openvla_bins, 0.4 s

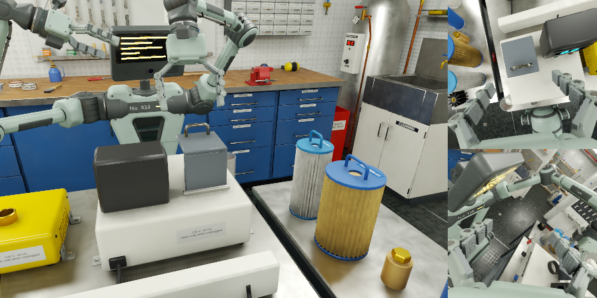R -309 -274 842, 79 21 58, 60 -2 -80, 116. L -69 -91 690, 12 99 1, -96 12 -27, 116. Camera 450, 1 -92 -40

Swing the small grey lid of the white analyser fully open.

128 128 128 128 128 128 255 130 146 128 128 128 128 237
